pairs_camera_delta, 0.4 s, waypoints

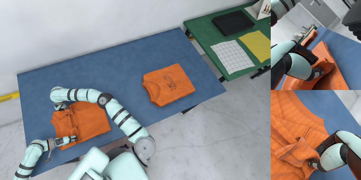R -472 127 978, 25 27 93, -88 46 11, 3, tips 10 32 104, 14 47 104, 3 49 105. L -384 316 901, 34 22 92, -85 48 20, 4, tips 11 -33 104, 17 -49 105, 3 -51 105. Base. Camera 1821, 6 -41 -91

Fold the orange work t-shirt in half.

R: position x=+1 y=+0 z=+1 grip=-3 thumb thumb_x=+7 thumb_y=+27 thumb_z=-14 index index_x=+3 index_y=-16 index_z=-7 middle middle_x=+1 middle_y=-9 middle_z=-4 | L: position x=+0 y=+0 z=+0 rotation rx=+0.3 ry=+0.4 rz=-0.2 grip=-4 thumb thumb_x=+5 thumb_y=-27 thumb_z=-14 index index_x=+0 index_y=+19 index_z=-8 middle middle_x=+1 middle_y=+10 middle_z=-4
